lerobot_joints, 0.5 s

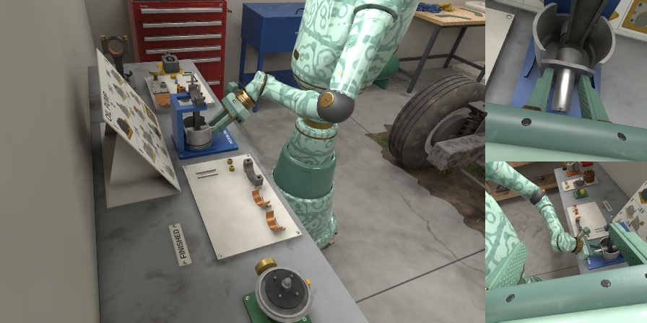R joints 59 42 -43 115 -84 79 -65, 365 -49 450, -17 90 -40, 98 21 6, 110. L joints 21 32 -66 103 6 -90 -65, 435 192 49, 74 22 -63, 29 -96 0, 34. Torso joints 513. Base. Camera 460 1061 612, -12 -77 -63, -99 9 8
{"right_j1.pos": 59.0, "right_j2.pos": 42.3, "right_j3.pos": -42.6, "right_j4.pos": 115.0, "right_j5.pos": -84.4, "right_j6.pos": 79.4, "right_j7.pos": -64.6, "right_grip.pos": 100, "left_j1.pos": 20.7, "left_j2.pos": 32.2, "left_j3.pos": -65.6, "left_j4.pos": 102.7, "left_j5.pos": 6.2, "left_j6.pos": -90.3, "left_j7.pos": -64.6, "left_grip.pos": 31, "t1.pos": 513.5, "forward.pos": 0.0, "left.pos": 0.0, "turn_left.pos": 0.0}

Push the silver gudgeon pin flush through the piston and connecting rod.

{"right_j1.pos": 59.0, "right_j2.pos": 42.4, "right_j3.pos": -42.6, "right_j4.pos": 115.0, "right_j5.pos": -84.3, "right_j6.pos": 79.4, "right_j7.pos": -64.6, "right_grip.pos": 100, "left_j1.pos": 16.6, "left_j2.pos": 32.2, "left_j3.pos": -66.0, "left_j4.pos": 106.6, "left_j5.pos": 4.0, "left_j6.pos": -94.2, "left_j7.pos": -62.4, "left_grip.pos": 31, "t1.pos": 513.4, "forward.pos": 0.0, "left.pos": -0.1, "turn_left.pos": 0.0}
